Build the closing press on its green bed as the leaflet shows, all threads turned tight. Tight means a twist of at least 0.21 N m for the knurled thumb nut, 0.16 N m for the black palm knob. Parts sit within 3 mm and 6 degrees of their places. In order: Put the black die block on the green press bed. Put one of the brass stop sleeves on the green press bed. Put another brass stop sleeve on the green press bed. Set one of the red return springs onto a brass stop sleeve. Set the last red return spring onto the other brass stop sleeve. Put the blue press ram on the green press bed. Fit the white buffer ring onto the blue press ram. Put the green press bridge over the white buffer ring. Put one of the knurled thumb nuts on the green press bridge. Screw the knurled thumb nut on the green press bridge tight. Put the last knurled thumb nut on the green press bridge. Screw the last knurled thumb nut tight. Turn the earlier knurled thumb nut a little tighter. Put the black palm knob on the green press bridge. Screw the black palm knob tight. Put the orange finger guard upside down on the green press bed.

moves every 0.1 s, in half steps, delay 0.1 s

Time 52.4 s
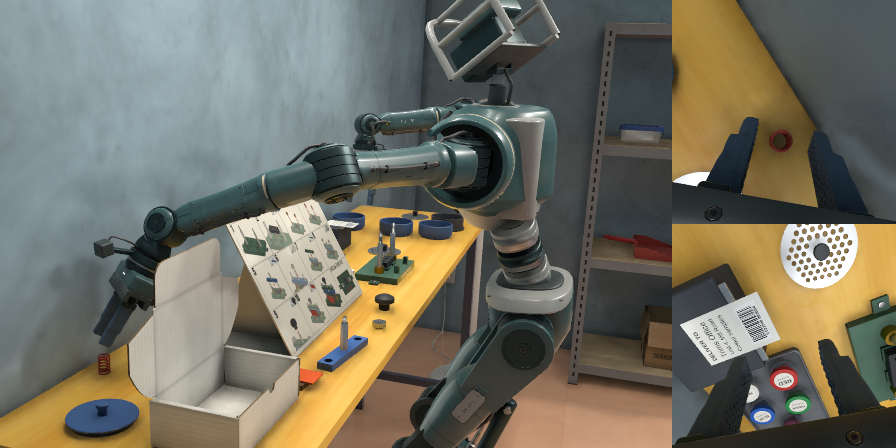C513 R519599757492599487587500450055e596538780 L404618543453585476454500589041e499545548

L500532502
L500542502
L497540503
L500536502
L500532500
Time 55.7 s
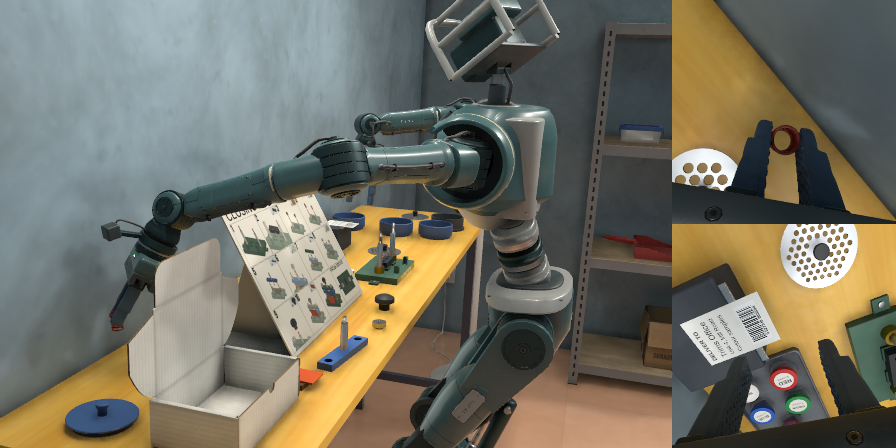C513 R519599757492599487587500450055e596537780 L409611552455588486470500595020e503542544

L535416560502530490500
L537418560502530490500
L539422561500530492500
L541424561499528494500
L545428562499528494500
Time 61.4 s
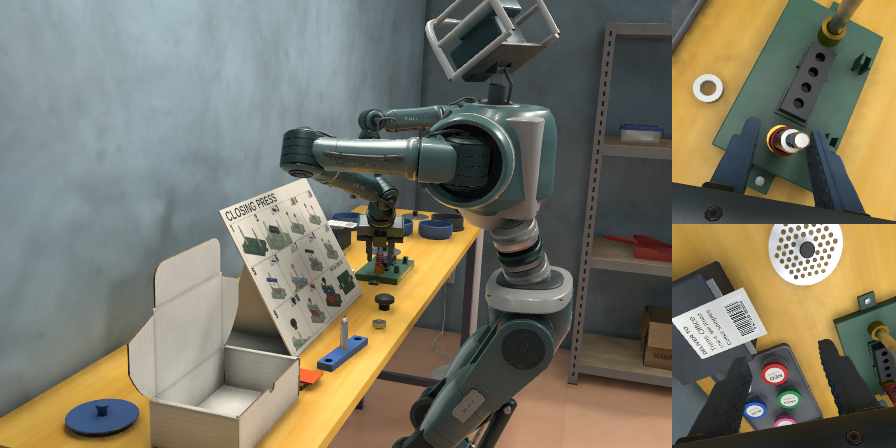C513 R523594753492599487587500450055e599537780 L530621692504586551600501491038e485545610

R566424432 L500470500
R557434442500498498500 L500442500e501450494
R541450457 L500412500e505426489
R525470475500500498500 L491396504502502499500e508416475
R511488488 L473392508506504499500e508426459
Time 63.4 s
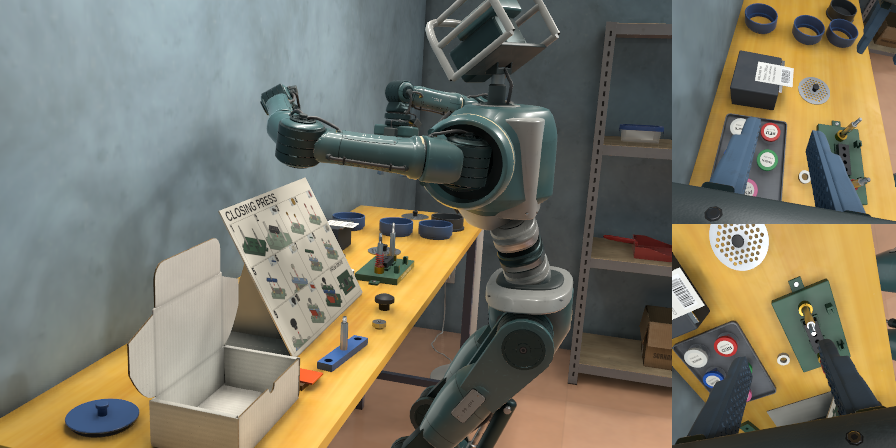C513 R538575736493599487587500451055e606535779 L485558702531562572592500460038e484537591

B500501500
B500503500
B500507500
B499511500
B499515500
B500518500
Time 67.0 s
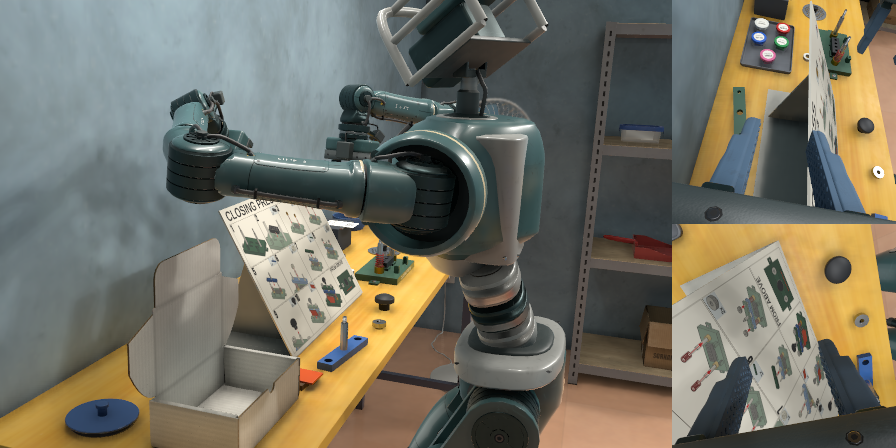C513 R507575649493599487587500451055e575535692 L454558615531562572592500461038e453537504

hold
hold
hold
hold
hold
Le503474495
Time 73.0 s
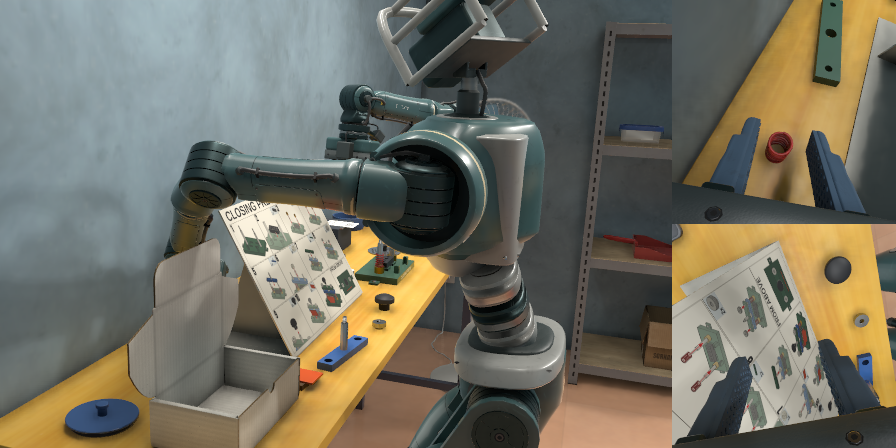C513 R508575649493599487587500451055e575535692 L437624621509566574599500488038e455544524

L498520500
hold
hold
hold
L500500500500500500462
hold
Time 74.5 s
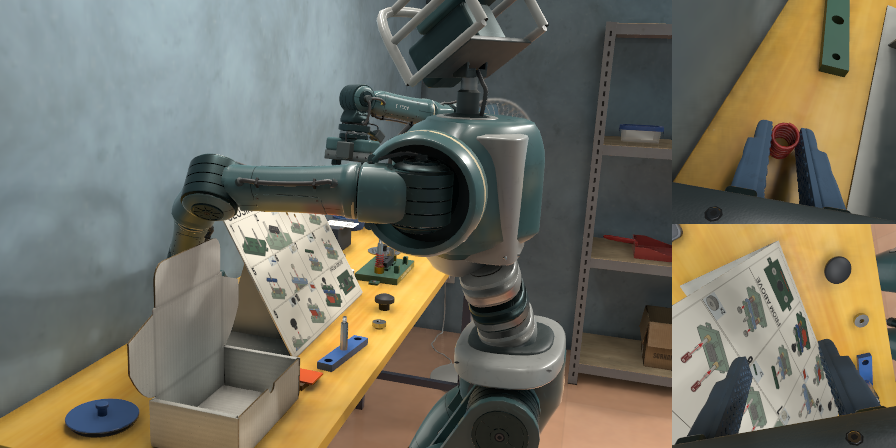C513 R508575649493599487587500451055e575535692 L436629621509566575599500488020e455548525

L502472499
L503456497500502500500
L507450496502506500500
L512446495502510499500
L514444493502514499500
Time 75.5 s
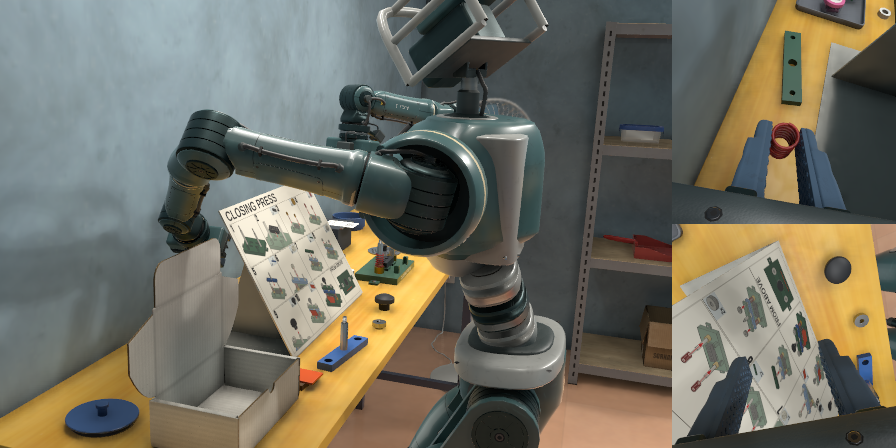C513 R508575649493599487587500451055e575535692 L440601619520564575597500474020e456528519

L505440497500510500500
L504440499500508500500
L504440499498508500500
L506440499498508500500
L508440500498510500500
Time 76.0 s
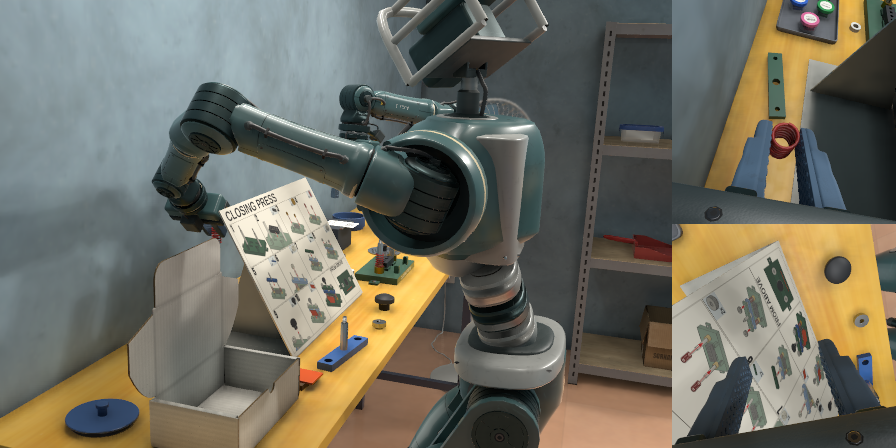C513 R508575649493599487587500451055e575535692 L441587618525564572595500467020e457521517

L511440498498512501500
L513440497498512501500
L520440495498514501500
L525436492498518500500
L531432491500522500500
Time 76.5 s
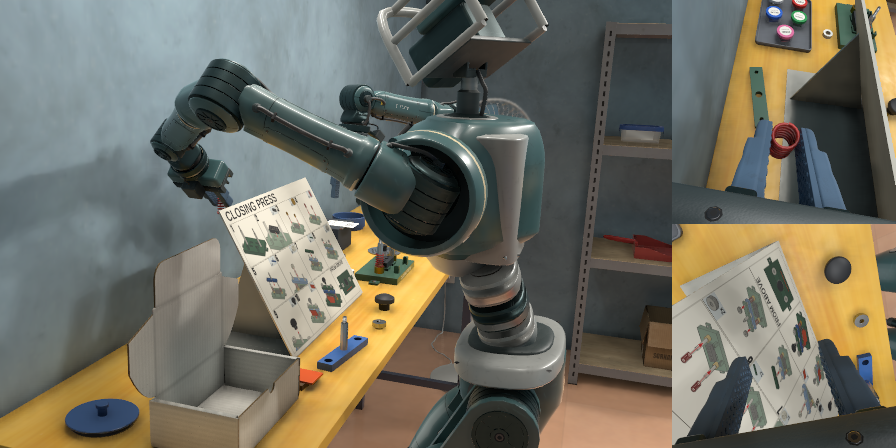C513 R508575649493599487587500451055e575535692 L445571617532566568590500457020e461513517

L538428489500524500500
L538434487500524500500
L534446488500520500500
L525468492500514500500
hold
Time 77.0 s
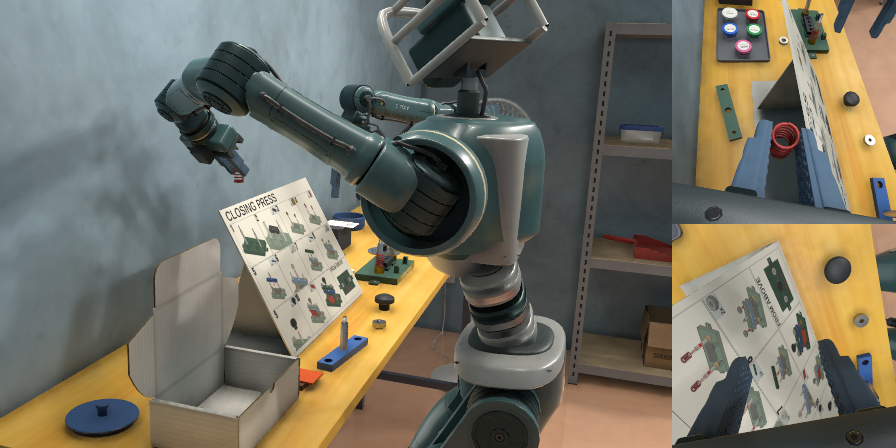C513 R508575649493599487587500451055e575535692 L454555615544566560580500440020e463507516

hold
L500500500
hold
B500499500
B499497500
B499495500
B498492500
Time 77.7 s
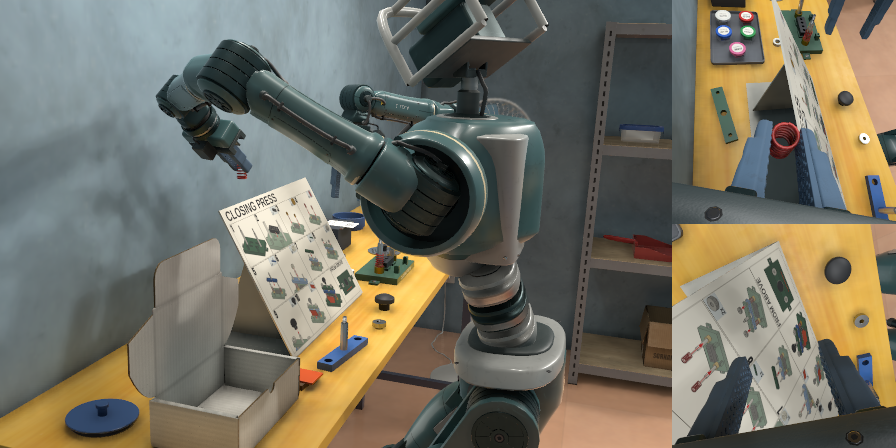C513 R508575649493599487587500451055e576535693 L455554614546566560579500439020e464506516

B498489500
B497486500
B497483500
B496480500
B495478500
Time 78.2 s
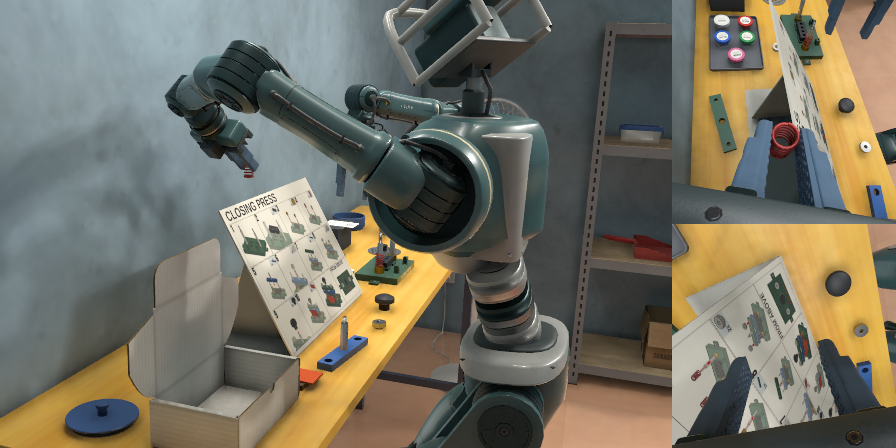C513 R511575655493599487587500451055e579535698 L458554620545566560579500439020e467506521

B494476500
B494474500
B494471500
B494469500
B493467501
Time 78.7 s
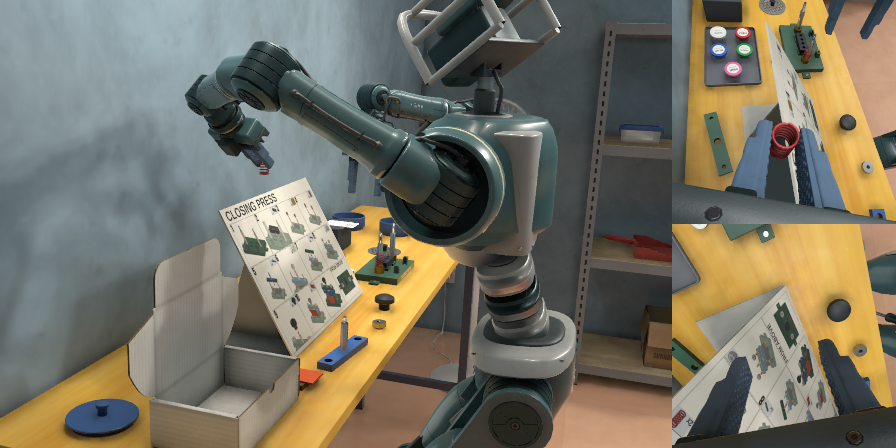C513 R518575666493599487587500451055e586535709 L465554631545566560579500439020e475506533

B493466501
L500500500 B492464500
B492463500
B492461500
B492460500
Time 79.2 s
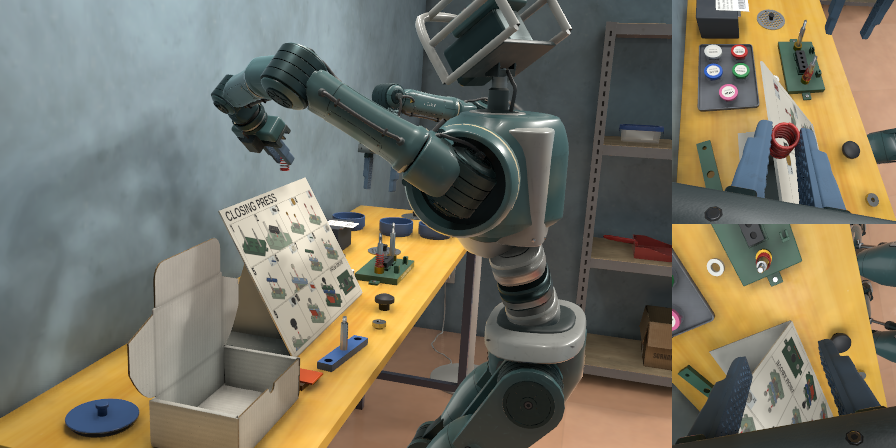C513 R529575684493599487587500451055e598535729 L476554649545566560579500439020e487506552

B491460500
B491459500
B491459500
B491458500
B491459501
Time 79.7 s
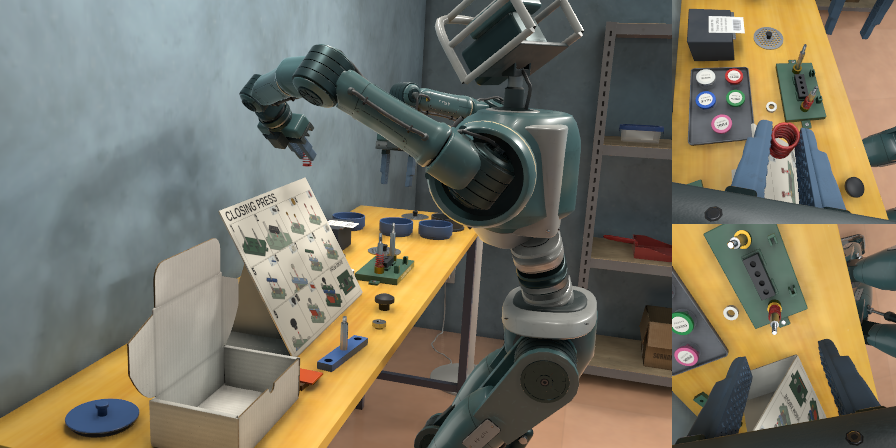C513 R539575700493599487587500451055e607535744 L487554665545566560579500439020e496506567

B491459501
B491460500
B492460500
B492461500
B492462500
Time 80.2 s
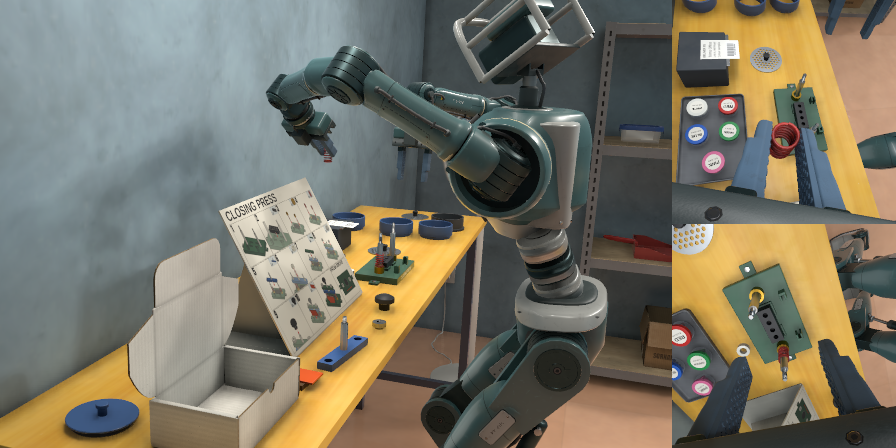C513 R551575719493599487587500451055e619535762 L498554684545566560580500439020e508506585

B492463500
B492464500
B493466500
B493468500
B494470500
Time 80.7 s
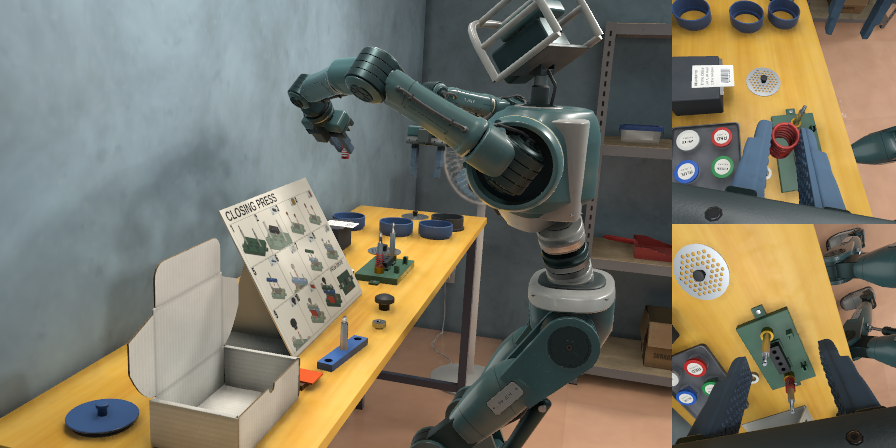C513 R562575737493599487587500451055e631535782 L509554702545566560580500439020e520506605

B494472500
B494474500
B495476501
B496479501
B496482500
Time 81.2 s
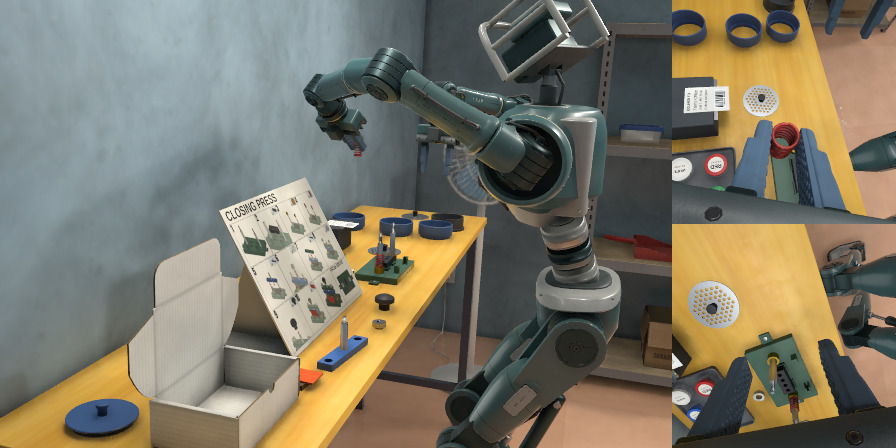C513 R569575748493599487587500451055e637535792 L516554713545566560580500439020e526506615

B496484500
B497487500
B498490500
B499493500
B499495500
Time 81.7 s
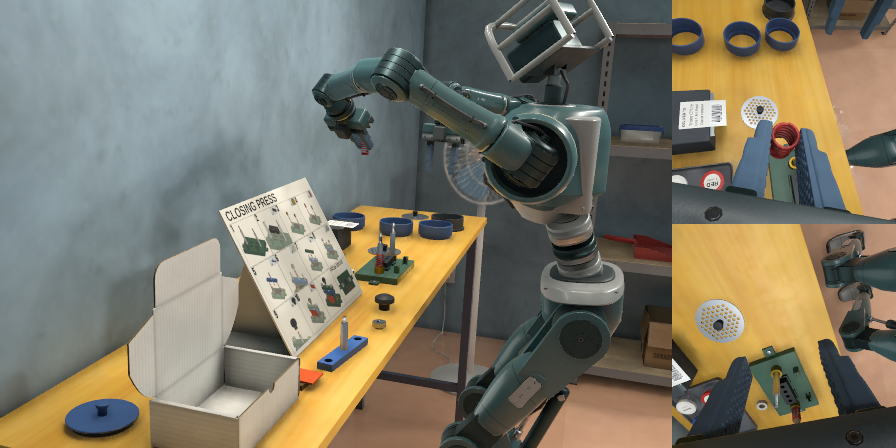C513 R573575755493599487587500451055e641535798 L521554720545566560580500440020e530506621

hold
hold
hold
hold
hold
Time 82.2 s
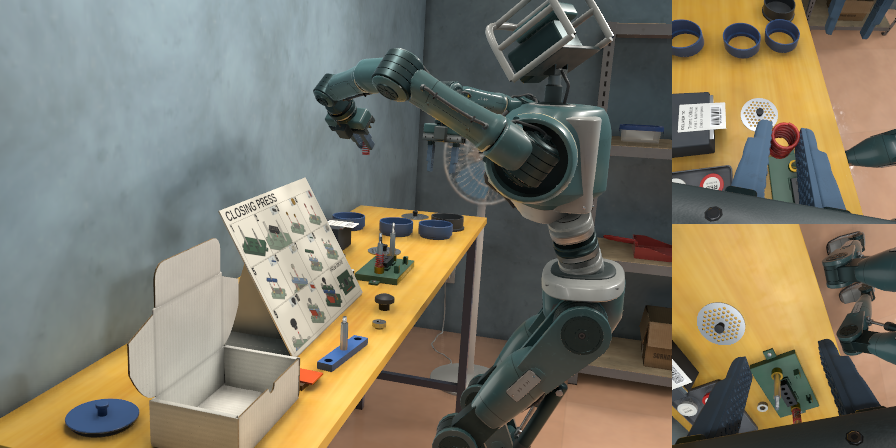C513 R574575756493599487587500451055e641535799 L521554721545566560580500440020e531506622

L502502500
L505518497500506500500
L510540494500514500500
L516570492500522500500
L521590491500528500500
L524606487498534500500e480560530
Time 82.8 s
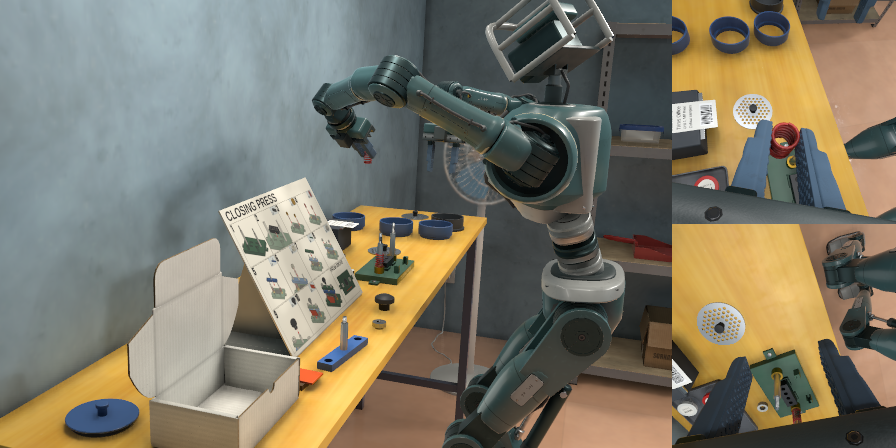C513 R574575756493599487587500451055e641535799 L523562720550566556574500433020e528511624

L524612485498536500500e483564537
L526610486500536500500e487564538
L522596487500532500500
L517572490500524502500
L512550493500516502500
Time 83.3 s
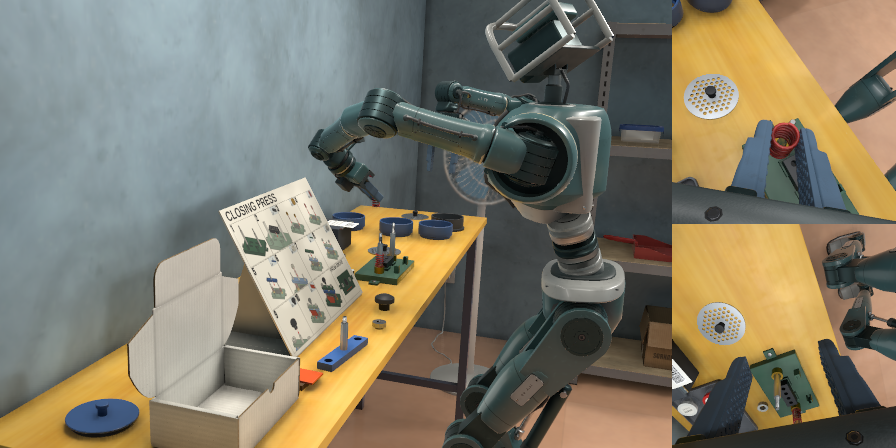C513 R574575756493599487587500451055e641535799 L530589716565566537550500413020e524528632

L505524495
L500508498
L500500500500500500500
hold
L503500503
L517500508
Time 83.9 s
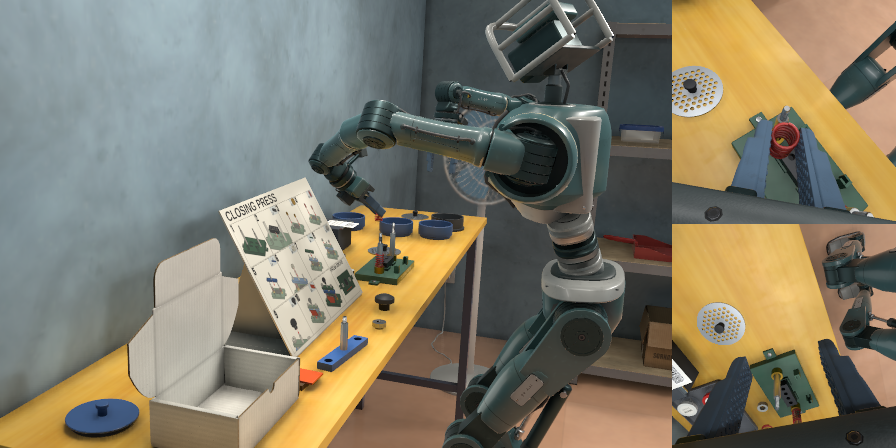C513 R574575756493599487587500451055e641535799 L531596715568566532543500410020e523532635

L536502515
L547508518
L547516518
L530532513e504508519
L511544505e501520515
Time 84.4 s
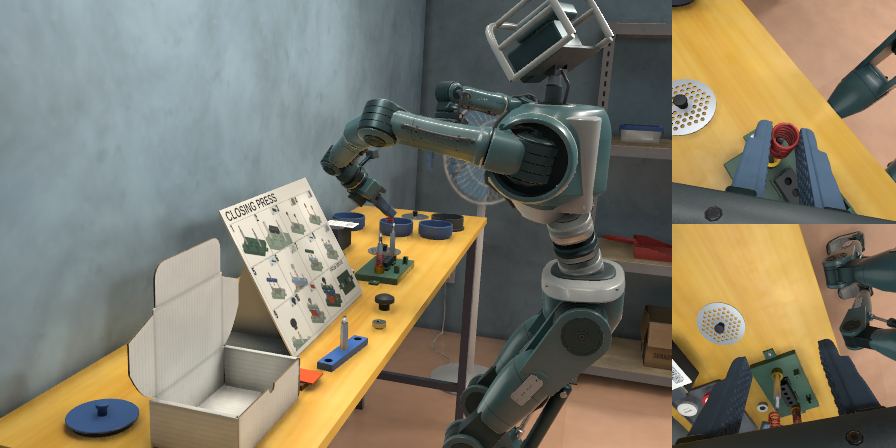C513 R574575756493599487587500451055e641535799 L540598719567566532543500410020e524532636

L500546500
L498544500
L500552500
L500562500
L500558500
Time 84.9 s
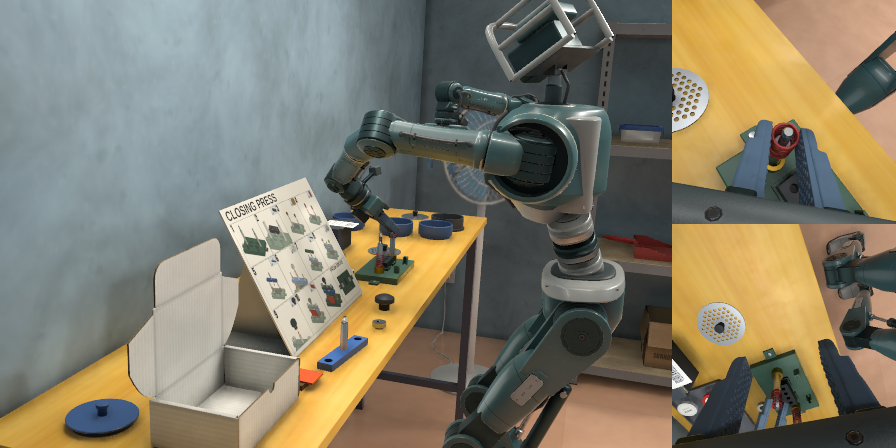C513 R574575756493599487587500451055e641535799 L541610720568566532543500410020e524538639

L500544500
L500524500
L500510500
hold
hold
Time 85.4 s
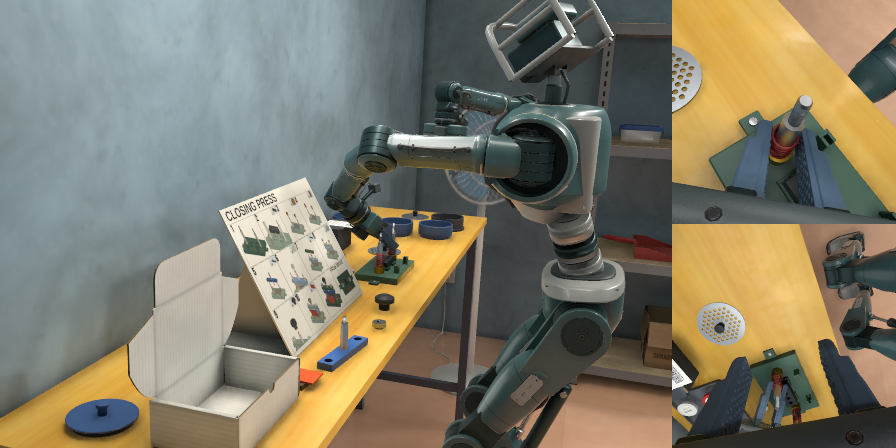C513 R574575756493599487587500451055e641535799 L541620720568566532543500410020e524546640

L500498500498500500534
hold
hold
hold
hold
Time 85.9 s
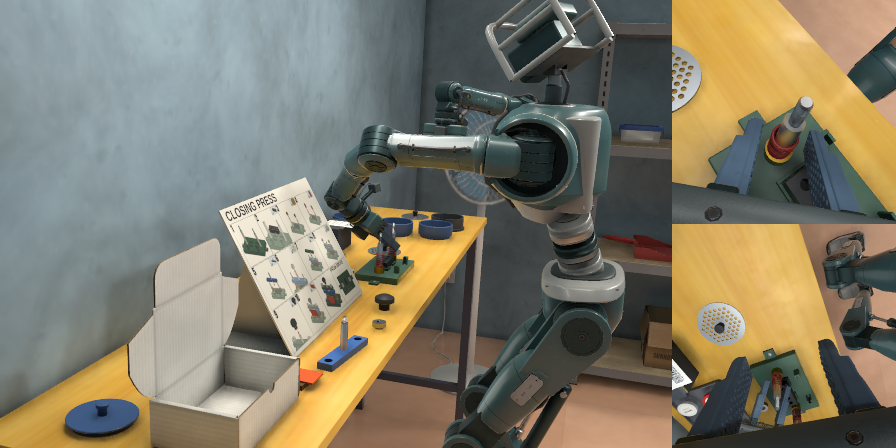C513 R574575756493599487587500451055e641535799 L541620720568567532543499410039e524545641

hold
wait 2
L500498500
L500478500e500480500
L500452500e499460494
L500418500e499440485
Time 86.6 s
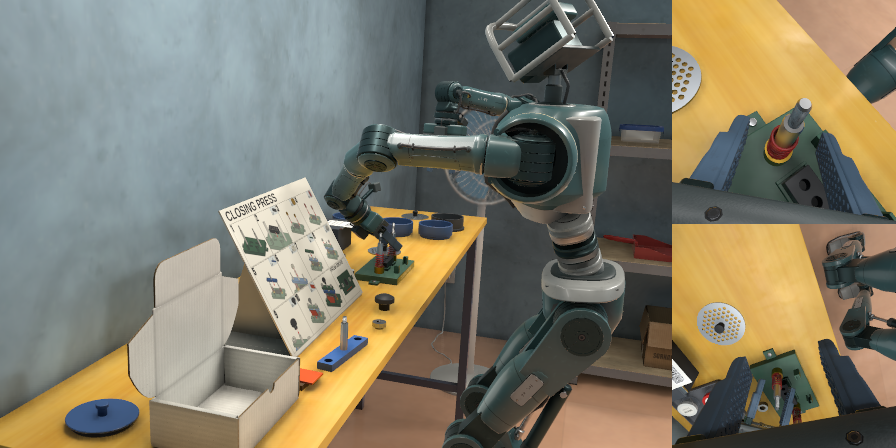C513 R574575756493599487587500451055e641535799 L541618720568566532543499410054e524544641

L499398494e500430473
L491410463499496504500e496426448
L483444426496492507500e495428419
L475480393493488511500e491452393
L470504377493484511500e493474375
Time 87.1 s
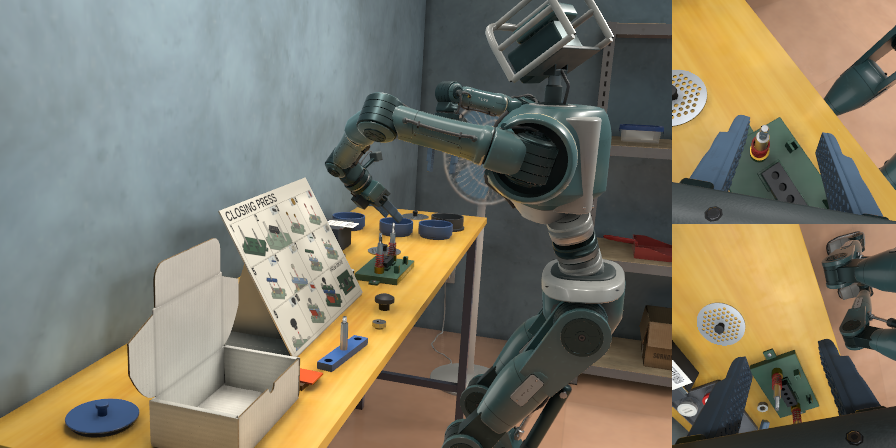C513 R574575756493599487587500451055e641535799 L539598712564569533546499411054e523526630

L470514371493484513500e499496362
L471514374493484513500e508510364
L469516373491484512500e519520365
L468516369489484512500e531528365
L468516369489486512500e542534370
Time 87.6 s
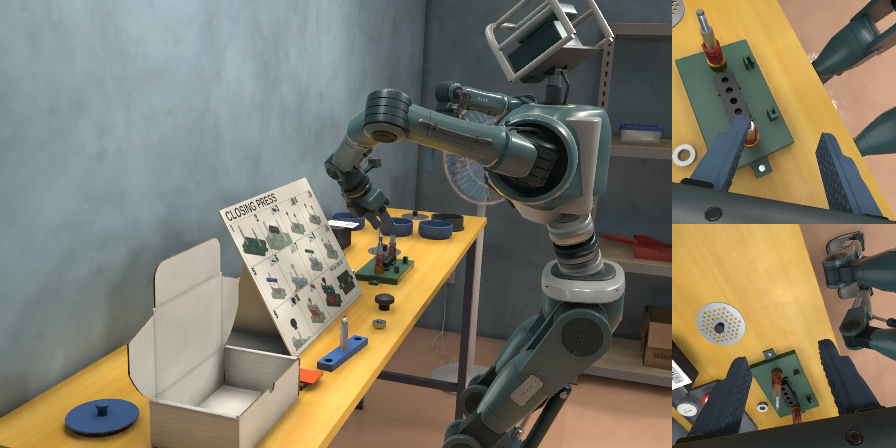C513 R574575756493599487587500451055e641535799 L533600679551578537559500419054e525525595

L468516369489486512500e553540377
L468516369489484512500e563538386
L468516369489484510500e571538396
L469516367489484510500e576540407
L469516367487484509500e577536422
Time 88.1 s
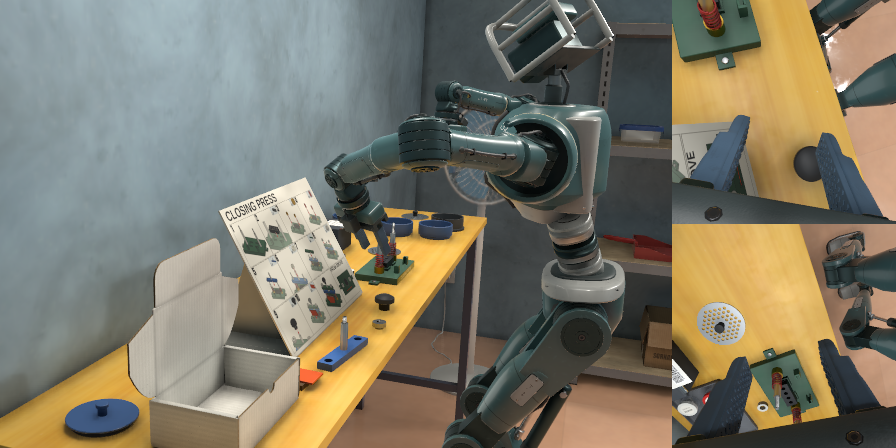C513 R574575756493599487587500451055e641535799 L525604646537585537570500429054e540535563

L469516367487484511500e578530434
L469516367487484511500
L469516367486484509500
L467514364486484509500
L468514362486484509500
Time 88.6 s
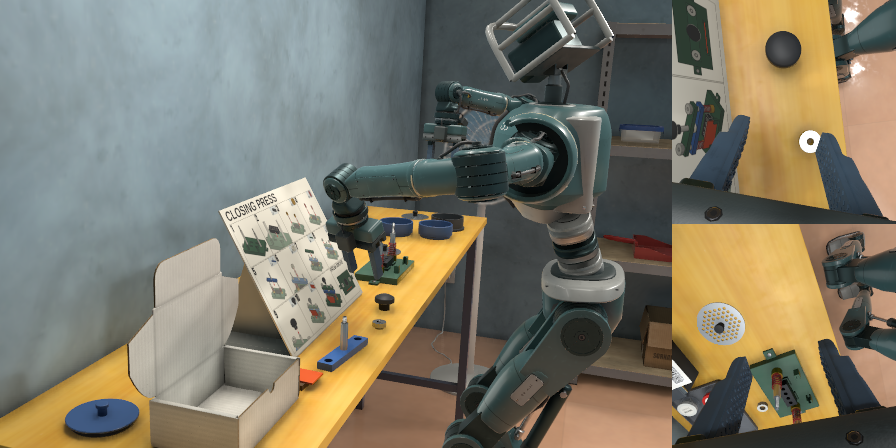C513 R574575756493599487587500451055e641535799 L517608608523592532581500441054e565545544

L470514363486484507500
L472514372486486507500
L473512382486488507500e531518493
L479510407488490505500
L485506435493492502500
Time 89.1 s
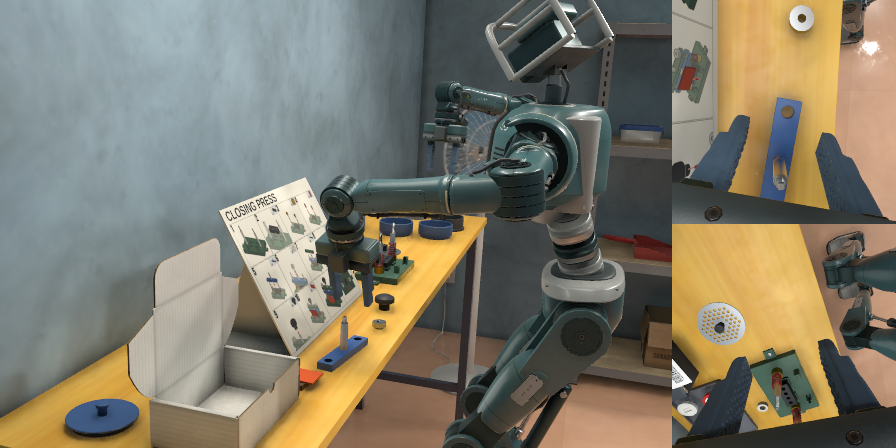C513 R574575756493599487587500451055e641535799 L511611578513596525587500451054e574549541

L492504465
hold
hold
hold
L495514503
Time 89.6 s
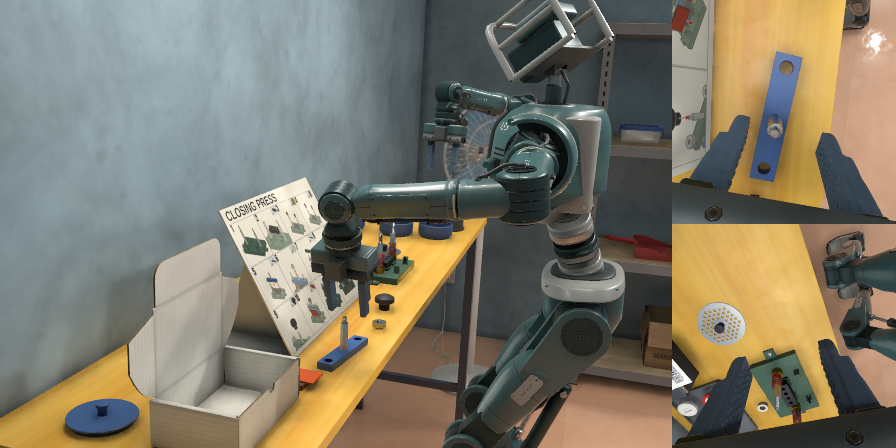C513 R574575756493599487587500451055e641535799 L510612570512597522589500454054e576550541

L492530506
L493540504
L498542501
L498542500500500502500
L500544500
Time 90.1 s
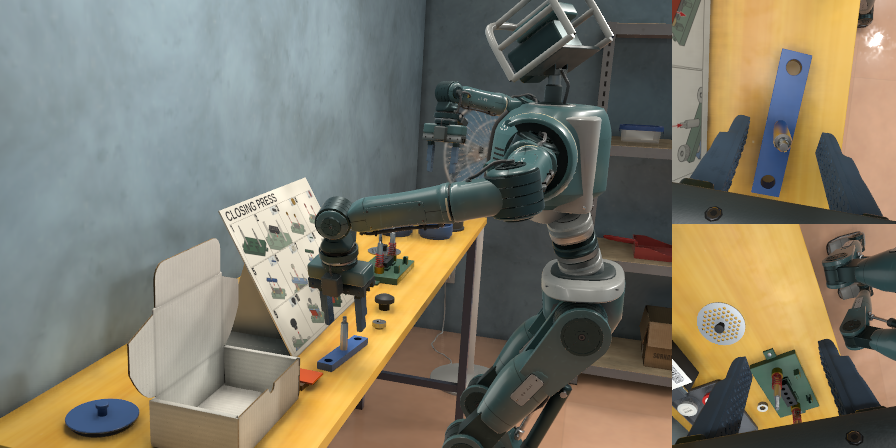C513 R574575756493599487587500451055e641535799 L508620571512597522589500454054e573549541

L500542500
L500542500
L498538501
L500534500
L500520500
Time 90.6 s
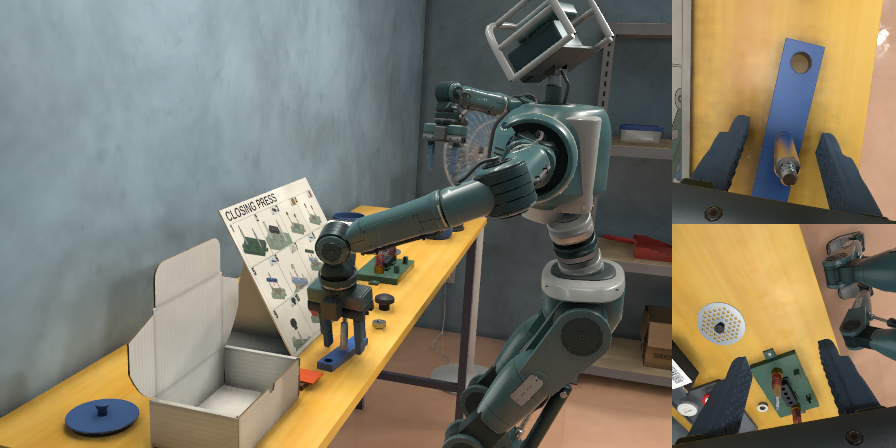C513 R574575756493599487587500451055e641535799 L508632571511597522589500454054e568548543

hold
hold
hold
L500500500500500500460
L500500500500500500460
L500500500500500500460
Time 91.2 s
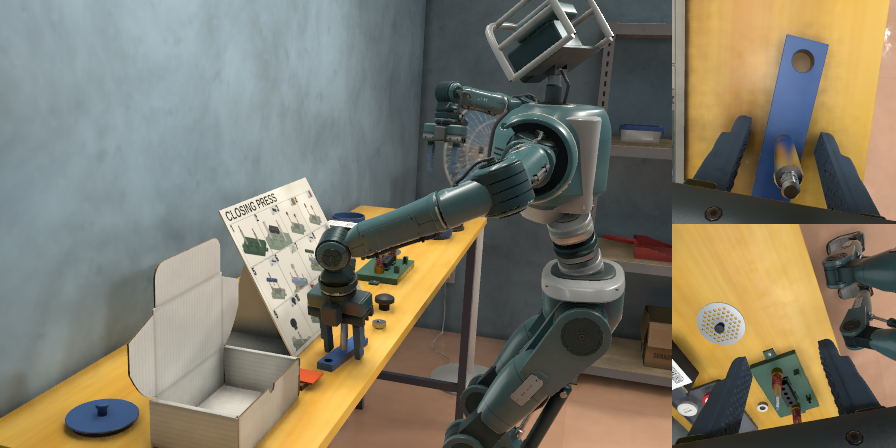C513 R574575756493599487587500451055e641535799 L508633571511597522589500454043e568548543

L500500500500500500460
L500500500500500500466
hold
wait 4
L501488502
L502468509
